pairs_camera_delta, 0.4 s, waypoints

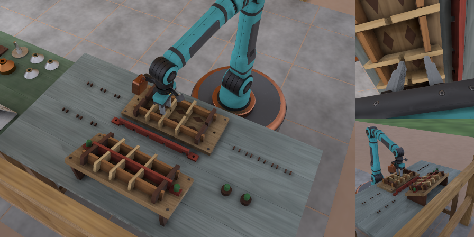R -52 -45 1367, 1 58 81, -48 72 -51, 37. Camera 1175, 0 -59 -81

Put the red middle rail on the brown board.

position x=-23 y=+29 z=-32
